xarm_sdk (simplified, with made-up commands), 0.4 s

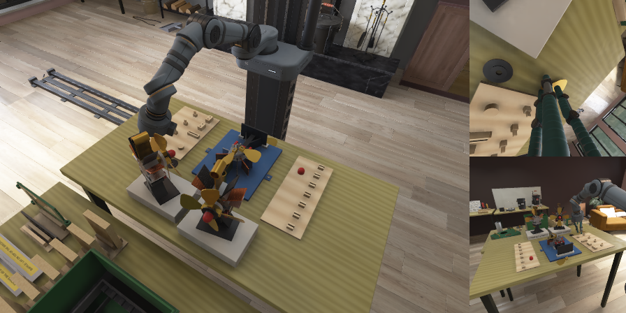R 734 -99 19, 11 -32 -94, 97 -17 17, 29. Base. Camera 1177 529 745, -59 -35 -73, -52 85 1
arm.set_servo_cartesian([733.9, -98.6, 19.3, 169.6, 17.2, 76.9])
arm.set_gripper_position(193)
base.move(0.0, 0.0, 0.0)

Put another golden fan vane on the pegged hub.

arm.set_servo_cartesian([734.0, -98.8, 18.8, 169.7, 17.2, 76.9])
arm.set_gripper_position(43)
